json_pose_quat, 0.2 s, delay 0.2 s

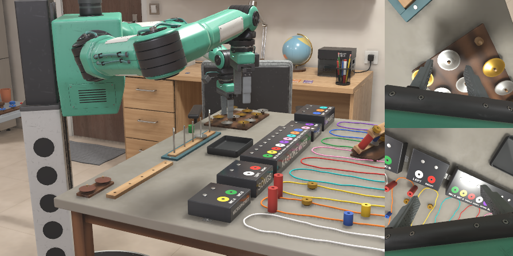R 461 -323 245, 0 0 -100, 0 100 0, 110. L 515 208 54, 0 0 -100, -18 98 0, 56. Base. Camera 156 -1776 569, 11 96 -27, 99 -12 -2
{"right": {"position": [0.461, -0.323, 0.245], "rotation": [0.000, 0.000, 1.000, 0.000], "gripper": 0.110}, "left": {"position": [0.515, 0.208, 0.054], "rotation": [0.002, -0.090, 0.996, 0.000], "gripper": 0.056}, "base": [0.000, 0.000, 0.000]}

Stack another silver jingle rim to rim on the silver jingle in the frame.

{"left": {"position": [0.514, 0.208, 0.030]}}
